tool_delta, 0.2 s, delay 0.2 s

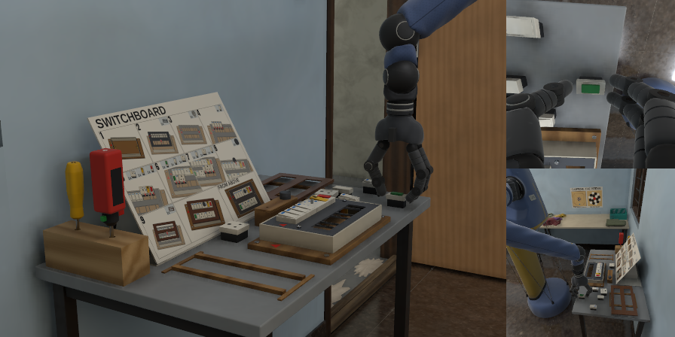R 328 427 1546, 0 100 0, 84 0 -54, 53, tips 0 -39 177, 15 37 178, -15 37 178. Camera 467, 0 23 97, 100 2 0

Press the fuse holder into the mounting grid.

R500500500500500500489t500507500i500493500m500493500
